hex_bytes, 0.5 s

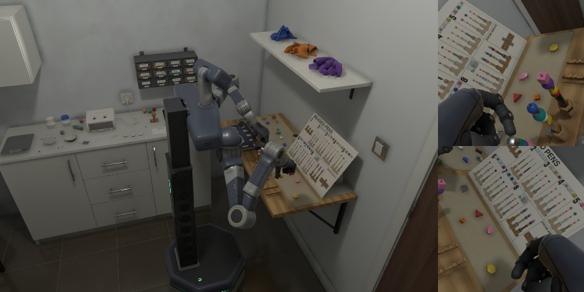R 294 995 1197, 0 100 0, 70 0 72, 13, tips 17 27 106, 18 66 108, 6 43 74, -10 40 66, -21 39 59. L 230 1046 1514, 0 100 0, -91 0 40, 5, tips 14 -32 106, 23 -60 108, 7 -44 73, -10 -40 65, -21 -41 59. Base. Camera 2062, 0 57 82, 100 0 0

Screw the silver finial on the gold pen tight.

800800800800800800DD4800800800800800800800800800800800800800800800800800800800800800FFF8097B07ED8058707E4800800800800800800800800800800800800
